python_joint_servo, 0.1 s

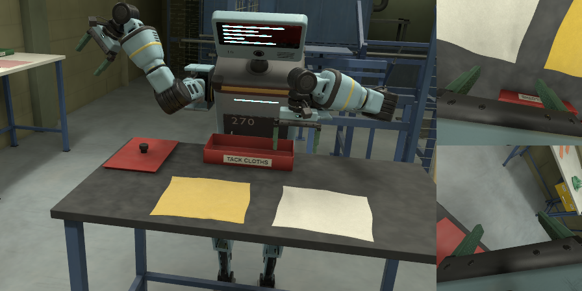R joints 124 -1 33 100 -92 -105 -78, 385 -570 349, 4 -66 -75, -39 -70 60, 110. L joints 130 33 -77 99 -80 106 -112, 506 149 141, 0 0 -100, 0 -100 0, 110. Torso joints 330. Base. Camera 1749 93 578, -93 -14 -34, -16 99 4
right.servo_j([2.166, -0.015, 0.581, 1.752, -1.614, -1.833, -1.362])
right.gripper.move(0.110)
left.servo_j([2.271, 0.579, -1.343, 1.726, -1.405, 1.850, -1.958])
left.gripper.move(0.110)
torso.move(0.330)
base.move(0.000, 0.000, 0.000)

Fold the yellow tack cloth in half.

right.servo_j([2.079, -0.014, 0.433, 1.737, -1.498, -1.839, -1.229])
left.servo_j([2.271, 0.580, -1.343, 1.725, -1.404, 1.850, -1.959])
